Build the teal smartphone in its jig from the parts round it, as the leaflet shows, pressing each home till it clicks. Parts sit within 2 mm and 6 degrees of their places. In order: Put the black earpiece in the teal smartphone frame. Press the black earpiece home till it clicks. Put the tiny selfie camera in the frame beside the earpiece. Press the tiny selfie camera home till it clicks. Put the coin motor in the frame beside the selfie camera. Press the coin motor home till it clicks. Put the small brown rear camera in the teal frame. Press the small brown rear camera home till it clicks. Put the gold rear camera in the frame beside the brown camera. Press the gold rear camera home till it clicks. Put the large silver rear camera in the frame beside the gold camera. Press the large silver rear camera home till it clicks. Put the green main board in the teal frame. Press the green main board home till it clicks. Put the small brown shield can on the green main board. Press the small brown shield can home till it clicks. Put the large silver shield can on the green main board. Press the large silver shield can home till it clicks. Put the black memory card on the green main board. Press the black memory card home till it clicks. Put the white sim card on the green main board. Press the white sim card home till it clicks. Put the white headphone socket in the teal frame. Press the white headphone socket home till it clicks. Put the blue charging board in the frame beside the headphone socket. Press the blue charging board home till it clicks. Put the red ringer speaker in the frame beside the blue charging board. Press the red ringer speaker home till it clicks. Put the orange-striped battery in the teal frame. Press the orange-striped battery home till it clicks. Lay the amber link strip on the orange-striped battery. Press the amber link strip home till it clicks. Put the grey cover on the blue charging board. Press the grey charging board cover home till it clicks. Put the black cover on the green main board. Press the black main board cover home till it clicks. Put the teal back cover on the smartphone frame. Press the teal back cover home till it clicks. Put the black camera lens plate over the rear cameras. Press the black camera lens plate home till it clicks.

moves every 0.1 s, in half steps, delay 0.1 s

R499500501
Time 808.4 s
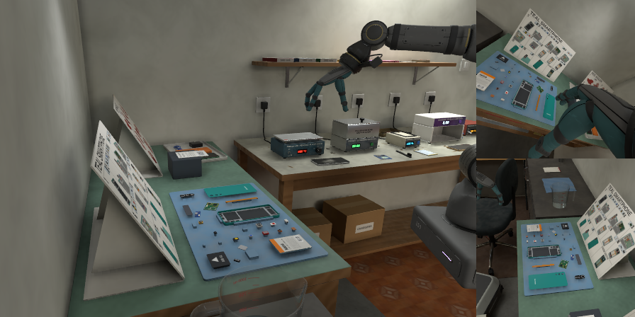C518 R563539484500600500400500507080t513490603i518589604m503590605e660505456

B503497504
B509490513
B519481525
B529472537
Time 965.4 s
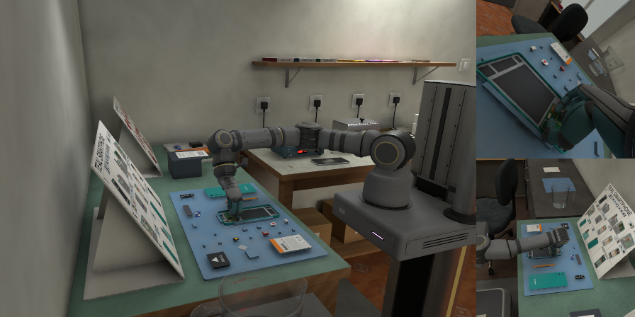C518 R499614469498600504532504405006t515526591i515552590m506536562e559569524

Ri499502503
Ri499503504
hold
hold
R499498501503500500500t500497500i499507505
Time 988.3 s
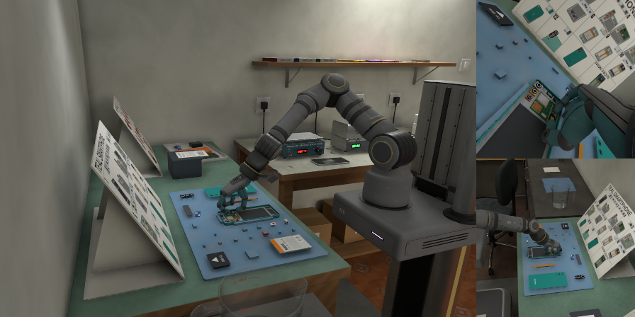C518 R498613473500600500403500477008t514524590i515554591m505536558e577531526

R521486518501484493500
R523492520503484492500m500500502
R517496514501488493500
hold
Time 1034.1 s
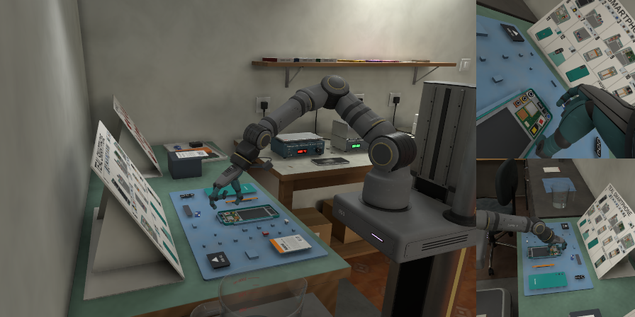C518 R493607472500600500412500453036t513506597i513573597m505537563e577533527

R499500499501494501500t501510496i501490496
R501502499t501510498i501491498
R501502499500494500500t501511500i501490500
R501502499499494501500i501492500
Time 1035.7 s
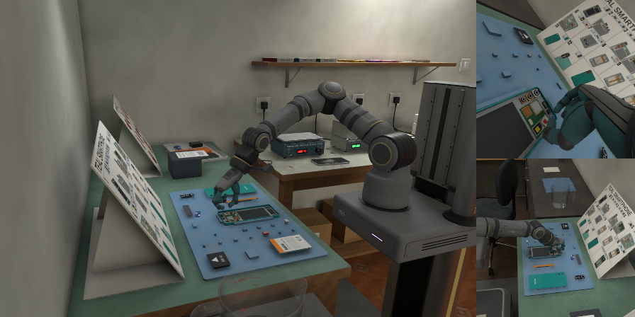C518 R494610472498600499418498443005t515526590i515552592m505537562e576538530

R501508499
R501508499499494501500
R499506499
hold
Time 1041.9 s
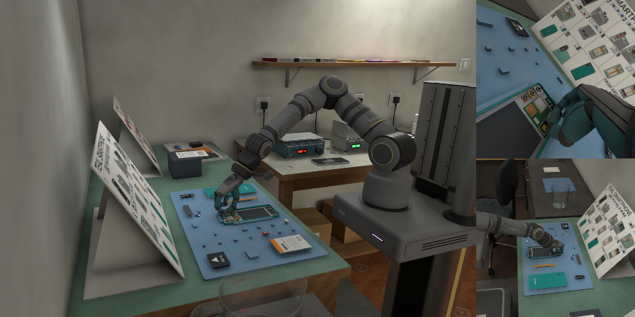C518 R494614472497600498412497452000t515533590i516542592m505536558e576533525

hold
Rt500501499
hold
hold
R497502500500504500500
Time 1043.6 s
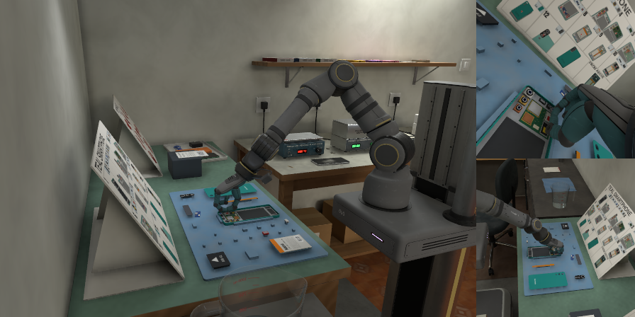C518 R493612473497600499401497483000t514533590i516542592m505536558e577521510

hold
hold
hold
R486504489499500510500t501502500
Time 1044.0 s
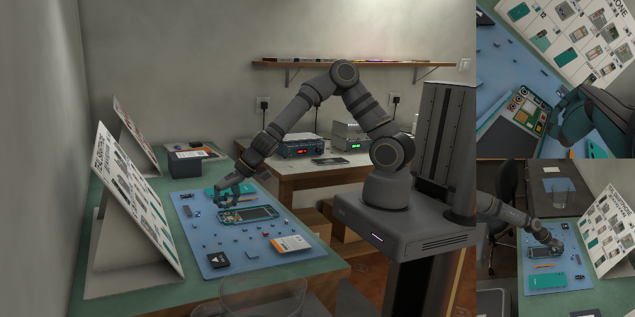C518 R493611474497600499402497483000t514533590i516542592m505536558e578520511

R473510479497500517500t501499500i500502499m500500501
R475510477t500494501i499508500m500500502
R484508484499500510500t500490502i499513500m500501503
Rt500491500m500501503
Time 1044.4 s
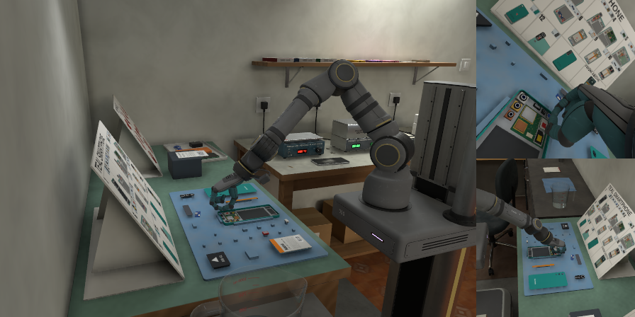C518 R490612472490600498402490483000t515532590i516544591m505536559e576521508

R499502499i499507500m500500502
R499504501t500498499m500500502
R499506501
R499508501m500500501
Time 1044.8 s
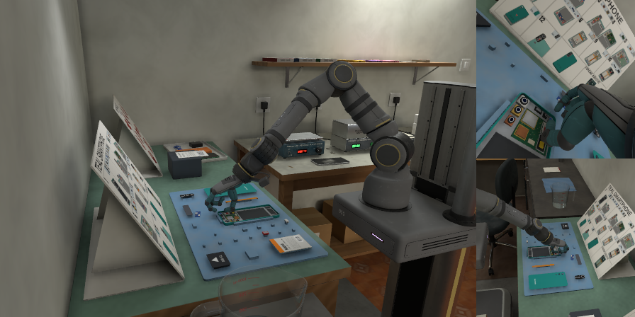C518 R489612471488599499402488483010t515523590i515555591m505537562e575521508

R500510500
R500512500
R500512500
R500512500
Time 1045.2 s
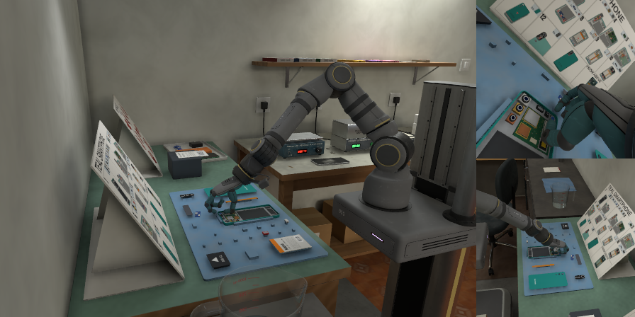C518 R489614471488599498402488483010t515524590i514556591m505537562e574522509

R500512500t500499501
R497512500t500498502
hold
Rt500497503
Rt500497504
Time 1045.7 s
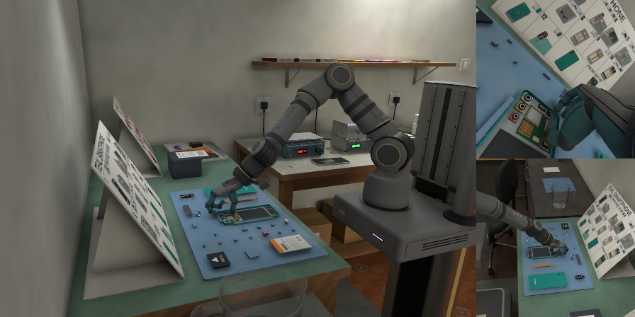C518 R490614471488599498402488483009t514525588i514556591m505537562e574523509

Rt500496504
hold
R497508500t501496505
R497502500t501495505
R497496500
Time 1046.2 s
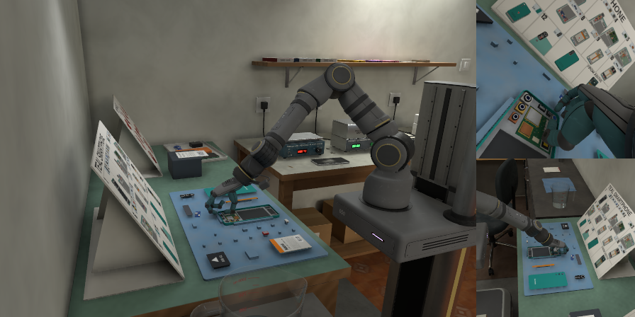C518 R490614471489599499402488483009t514524589i514556591m505537562e574523509

R497492500
R499486504
R499480510t501495502
R497478511t500498501
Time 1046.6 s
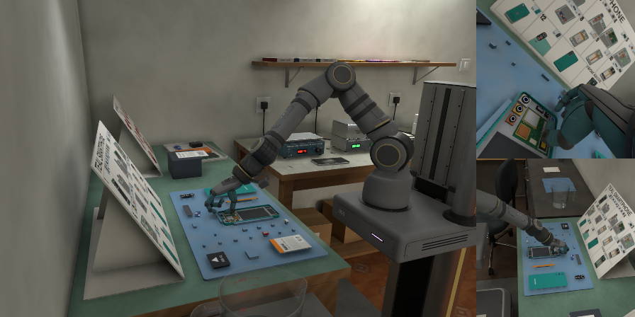C518 R489613471489599499402489483012t515522593i514556591m505537562e575522508

R497484508t500502498
Rt499503497
hold
hold
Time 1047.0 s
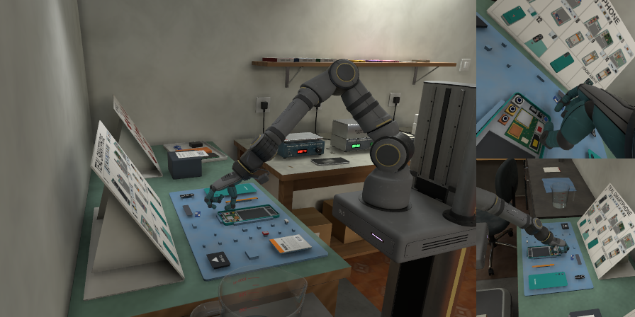C518 R489611473489599498402488483012t515521592i514556591m505537562e576520507

R520482494499518499500t500502499i500499500
R545468486500540497500t500504499i500496499m500500499
R579466474499570496500t500501500i500499500m499500500
R603476467500592494500t501503499i501496499m500500499
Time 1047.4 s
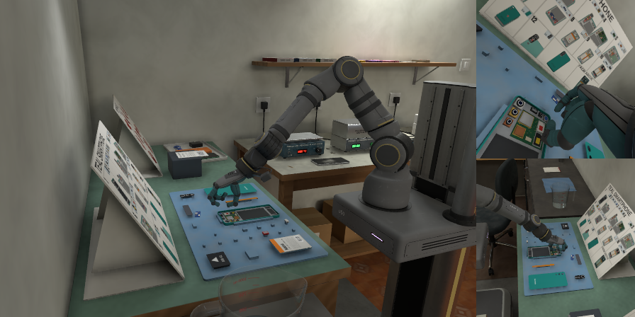C518 R493608471489599499401489495008t514524590i515554591m505537562e579518505

R619488466499606493500t500499500i500501500m500500501
R626494464499612493500
R629498464499614493500
R629502464499612493500e483506460
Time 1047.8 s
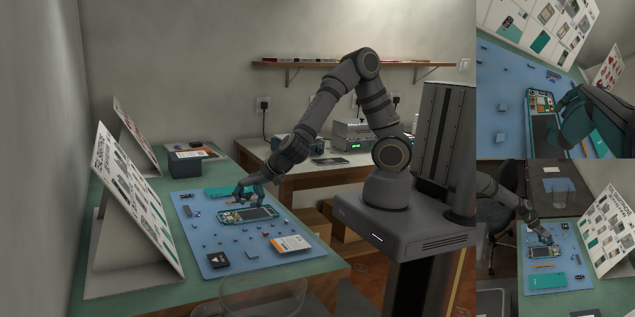C518 R511605466493600502413493549008t514524590i515554591m505537563e585511495

R623508467499606493500e470514468
R612512470499598493500e463520475
R588516477497578494500
R562516483499558496500
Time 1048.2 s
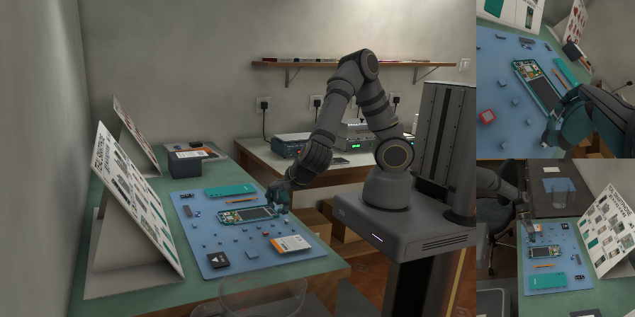C518 R530606461497600503454496589009t514524590i515555591m505537563e582513489

R537512491
R518508496500516497500
hold
hold
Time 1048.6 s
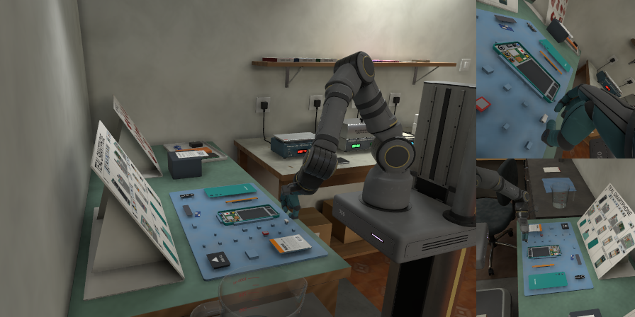C518 R537608459499600503472497596009t514524590i515555591m505537563e579514487

hold
R496508499
R493516499
R493520499
R496518499
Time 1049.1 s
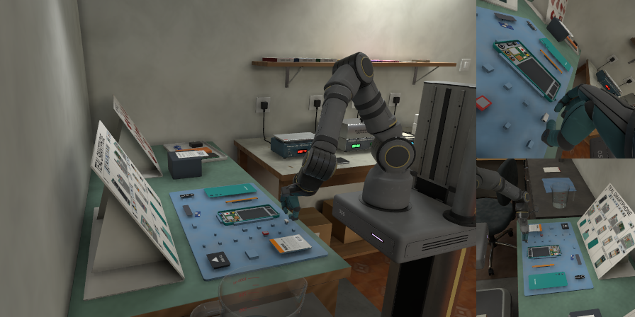C518 R536609459499600503472497596009t514524590i515555591m505537563e578515486

R499514501
R500512500
hold
hold
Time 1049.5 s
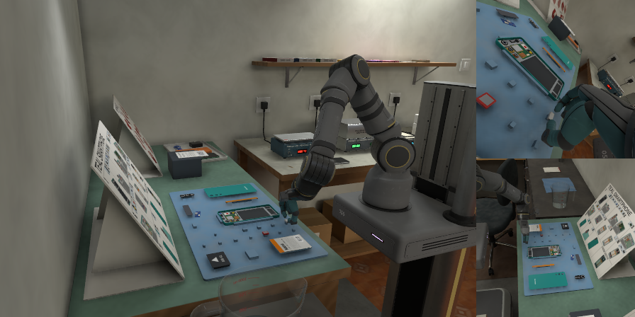C518 R536612459499600503472497596009t514524590i515555591m505537563e576517486

hold
hold
Rt500504501i500496501
hold
Rt500504500i500495500
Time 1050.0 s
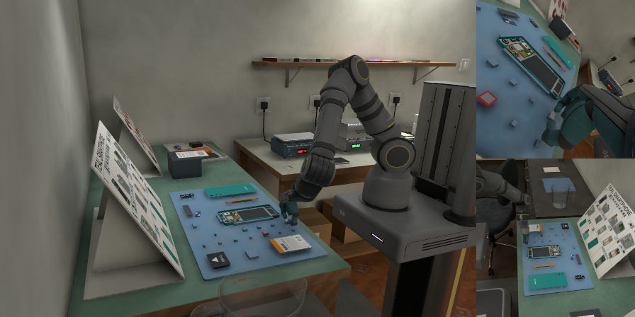C518 R536613459499600503472497596007t514525591i515553592m505537563e576517486

Ri501495500
Rt501502500i501495500
Rt500498499i500499499
Rt500501498i500497498m500500498
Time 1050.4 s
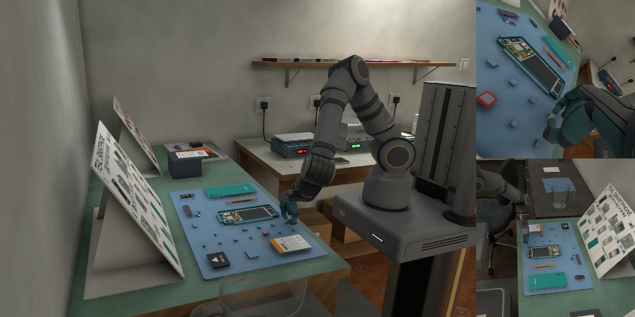C518 R536613459499600503472497596003t514527591i515549593m505537563e576517486

Rt500502498m500500497
R499498501t501504498i501497498
R499494501i501496499m500500497
R499490501m500500497
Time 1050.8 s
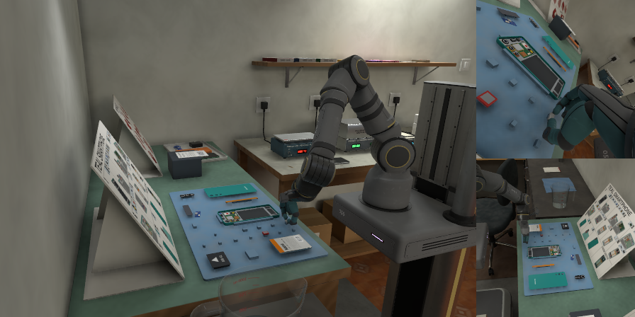C518 R536613459499600503472497596004t515526590i515549591m505537560e576517486

R499484501
R499484499500492500500t500504499i500496498m500500497
R497488497500478500500
R496494496499458499500e524484510
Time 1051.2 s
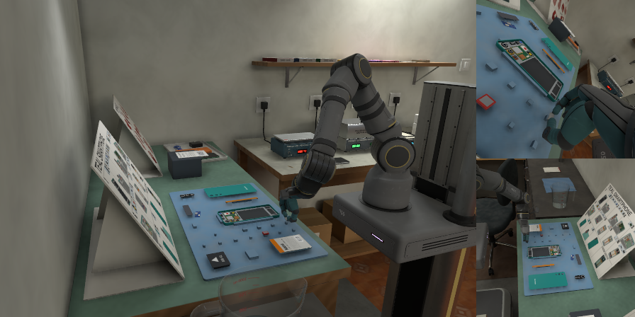C518 R536610459499600503470497595004t515526590i515548592m505537557e577516486

R492498494499440499500m500500498
R490500490499426499500
R490500490497418500500
R490500490497414500500
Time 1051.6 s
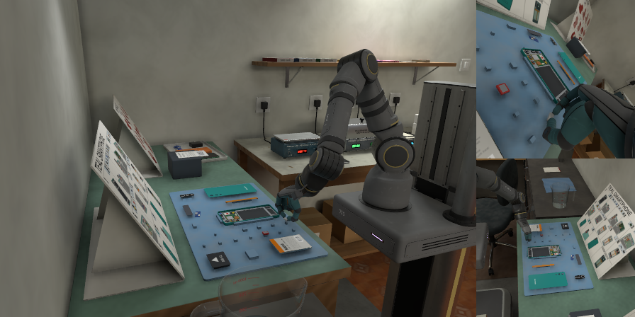C518 R535610457499600502441498581003t515527590i515548592m505537555e582513487

R490500490499414499500
R490500490499414499500
R489502489499414499500
R490502490499416499500
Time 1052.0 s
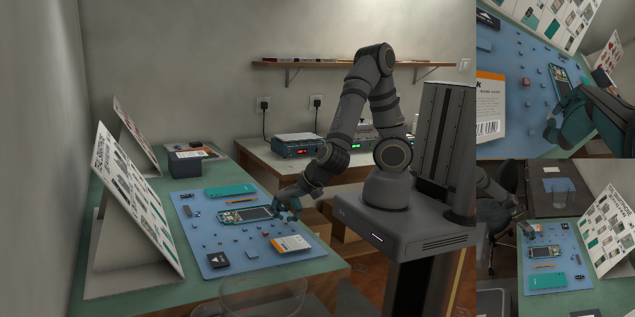C518 R533610455499600501411499545003t515527590i515548592m505537554e592508488

R490502490499422499500
R492502492499434499500t501504498i501496498
R494500494499450499500i500497499
R496504496499466499500t500500501i500500501m500500508
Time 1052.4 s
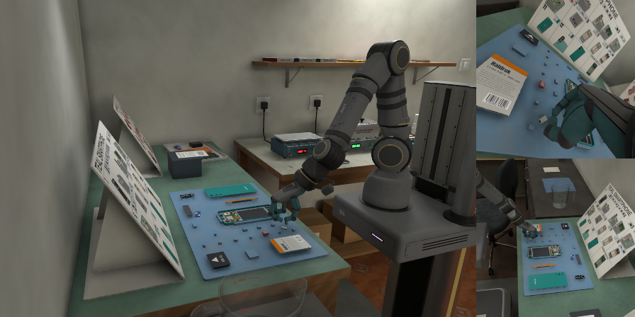C518 R531611454500600500400500504000t515530589i516545590m506537554e601506486

R497512497500482500500t499503502i500498502e482504518
R497518500
R497518500t499504501i500498500
R497512500t500505500
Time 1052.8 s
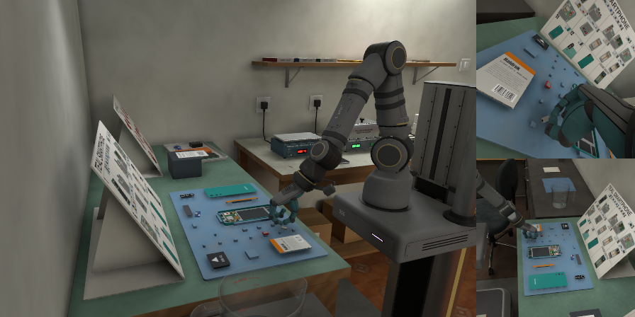C518 R531613453500600500400500493000t514532591i516543592m506537562e599506488

Rt501501499i501498498
Rt501502498i501497498m500500498
Rm500500497
hold
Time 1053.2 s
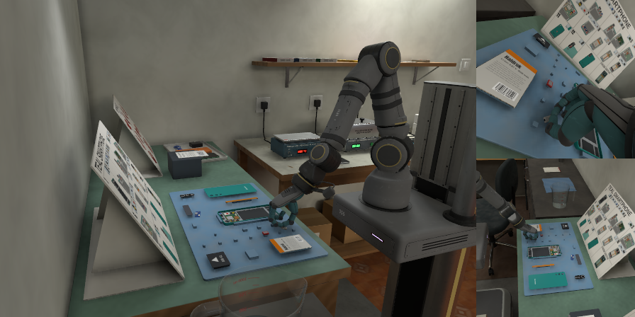C518 R531614453500600500400500493000t515534590i517543591m506537561e596507490

Rt500501499i500499499
Rt500497500i499504500m500500501
Rt500492500i498510500m500500503
Rt500491501i498511500
hold
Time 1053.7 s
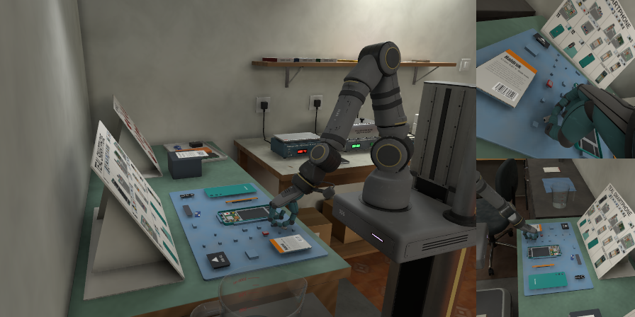C518 R531614453500600500400500493000t515531590i516546591m506537560e596507490

hold
hold
hold
R499490507
R499472521501500499500
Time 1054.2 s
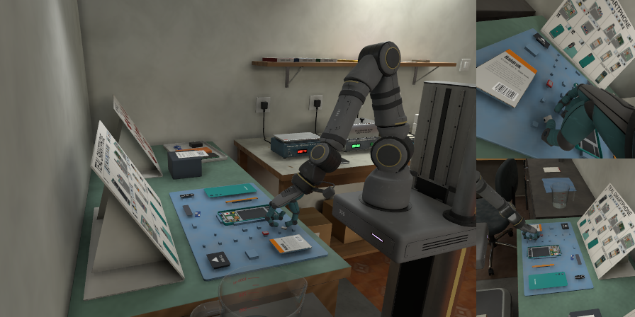C518 R531614453500600500400500493009t515524591i515554591m506537562e596507490

R499462530
R499460530
R496468521
R494480511499500501500
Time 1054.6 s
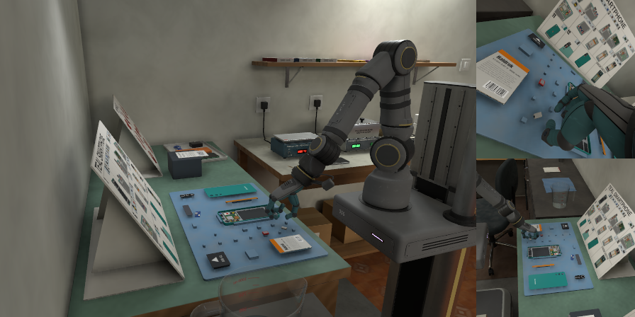C518 R531609457501600501400501493009t515524591i515554591m506537562e606505484

hold
hold
R499498501
hold
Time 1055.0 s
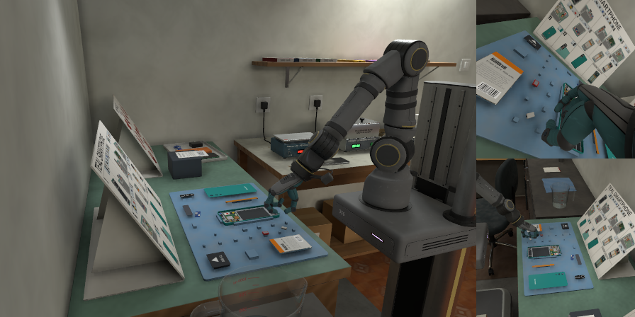C518 R531607458500600500400500493009t515524591i515554591m506537562e610505481

hold
hold
R499482501
R499462501
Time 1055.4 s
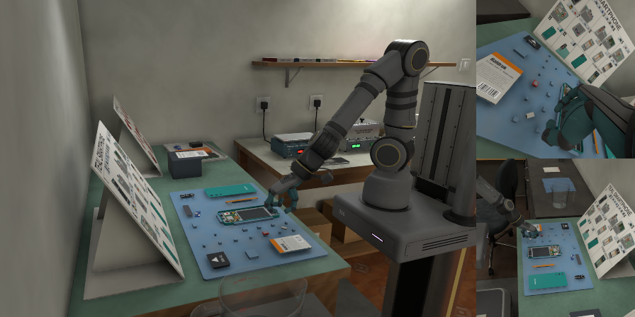C518 R531606458500600500400500493009t515524591i515554591m506537562e610505481

R499444501
R499438499
R499438499
R499448499
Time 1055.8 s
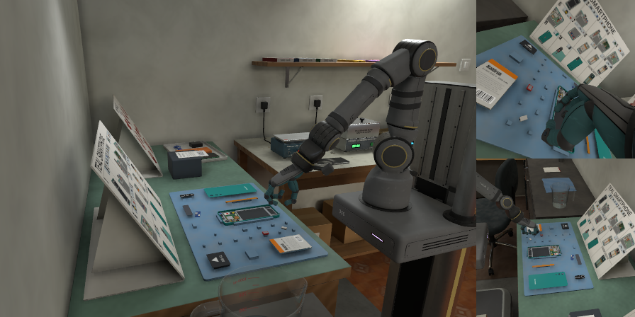C518 R531600459500600500400500494009t515524591i515554591m506537562e616505481

R500466500
hold
hold
hold
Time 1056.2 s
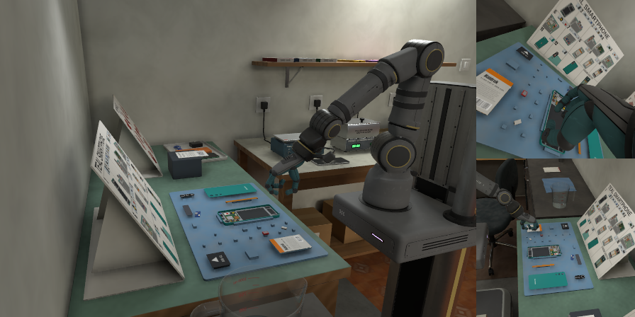C518 R531593458500600500400500493009t515524591i515554591m506537562e621505483

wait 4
R497500503
hold
hold
hold
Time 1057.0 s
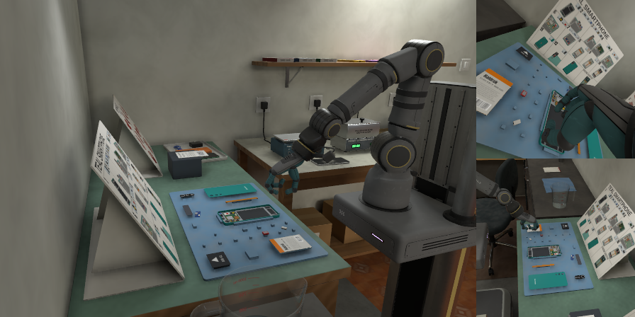C518 R531593459500600500400500493009t515524591i515554591m506537562e620505483

hold
R500502503501500499500
R501510510506500494500
R504520521513498487500
R507532535521498479500e470498493
R513540549528496472500e459498493
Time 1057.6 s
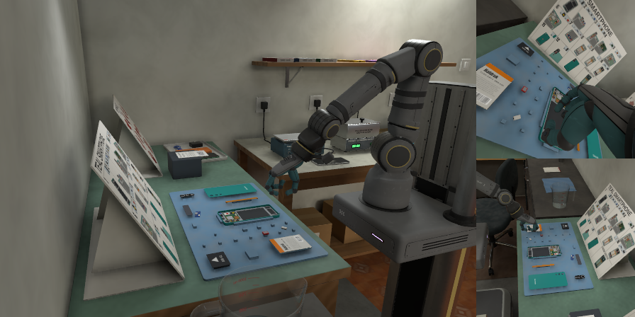C518 R531595461504600504400504493009t515524591i515554591m506537562e619505483

R518546564534496463500e449500497
R526544574537494458500e441500509
R530540583538494450500e434502521
R533534586535492448500e429504537
